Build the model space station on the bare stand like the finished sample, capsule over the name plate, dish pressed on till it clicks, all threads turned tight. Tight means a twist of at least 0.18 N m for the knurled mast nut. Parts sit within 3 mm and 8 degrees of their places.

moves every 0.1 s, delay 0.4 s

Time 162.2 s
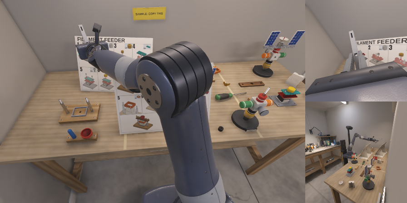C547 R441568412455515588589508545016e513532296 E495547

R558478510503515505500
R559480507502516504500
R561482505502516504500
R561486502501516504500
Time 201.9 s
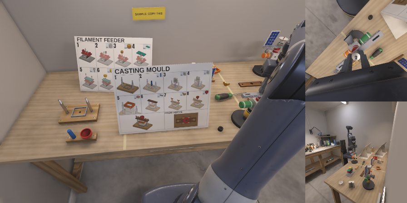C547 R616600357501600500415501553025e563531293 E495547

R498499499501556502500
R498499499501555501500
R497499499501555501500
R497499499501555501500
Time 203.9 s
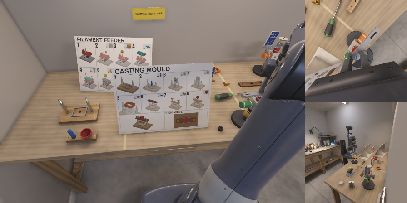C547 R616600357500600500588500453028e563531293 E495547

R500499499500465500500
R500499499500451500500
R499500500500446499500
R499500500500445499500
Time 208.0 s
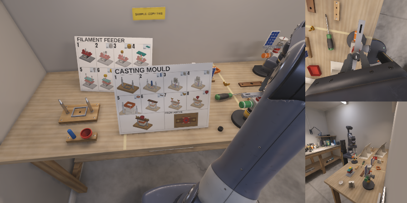C547 R616599357500600500553500415025e563530293 E495547

R500500499501554501500
R500500499500555501500
R500500499500555501500
R499500498500555500500
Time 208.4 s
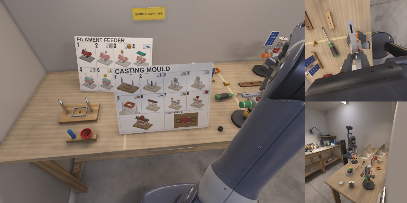C547 R616600357500600500502500400025e563531293 E495547

R499500498500556500500
R499500498500555501500
R499500498501555501500
R499500498501555501500
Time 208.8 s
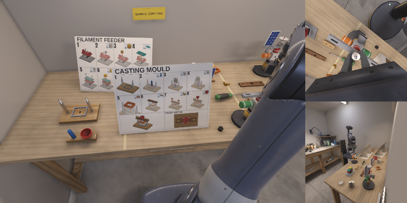C547 R616600357500600500429500430025e563531293 E495547

R499500498500555501500
R499500498500555501500
R498499498500555501500
R498499498501555501500
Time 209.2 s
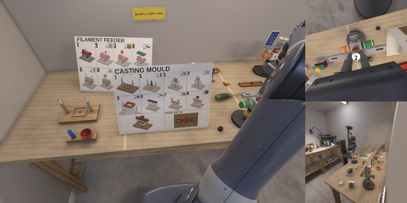C547 R616600357501600500401500515025e562530293 E495547

R498499498501555502500
R498499499501554502500
R498499499501555501500
R498499499501555501500
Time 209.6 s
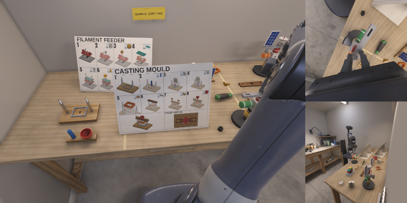C547 R616600357501600500444501583025e562531293 E495547

R497499499501555501500
R498499499501555501500
R498499499501555501500
R498499500501555501500
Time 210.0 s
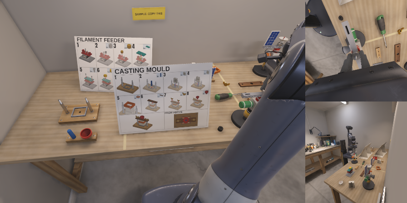C547 R616600357501600500522500598025e563531293 E495547

R498499500501555501500
R498499500501555501500
R498499500501555501500
R498499500501555501500
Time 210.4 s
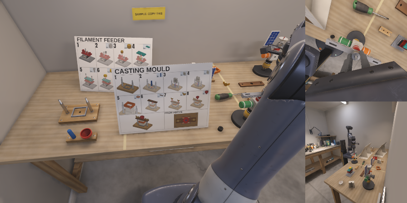C547 R616600357500600499581500559025e563531293 E495547

R498499500501543501500
R499499500500521500500
R499499500500505500500
hold
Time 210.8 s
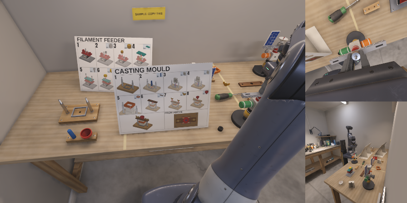C547 R616600357500600500596500470025e563531293 E495547

hold
hold
R499499500500500500510
hold
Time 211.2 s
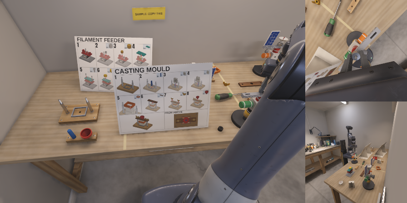C547 R616600357500600500588500453025e563531293 E495547

hold
hold
R500500499500496500500
R500499499500477500500
R500499499500457500500
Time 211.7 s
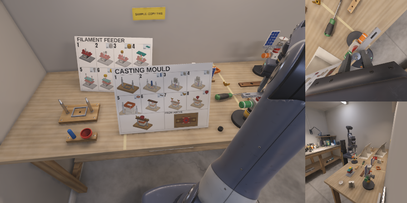C547 R616600357500600500588500453035e563531293 E495547

R499499499500447500500
R499500500500445499500
R500500500500445499500
R500500499500445499500
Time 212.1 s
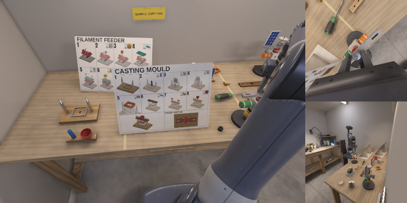C547 R616599357500600500597500475035e563531293 E495547

R500499499500445500500
R500499500499445500500
R500500500499445499500
R499500499500445499500
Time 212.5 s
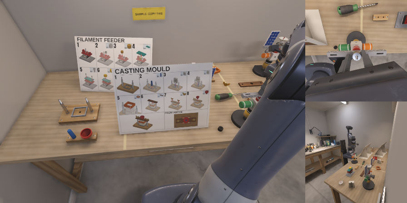C547 R616600357500600500584500554035e563530293 E495547

R499499499500445500500
R500499499500445500500
R500500500500446499500
R500500499500445499500
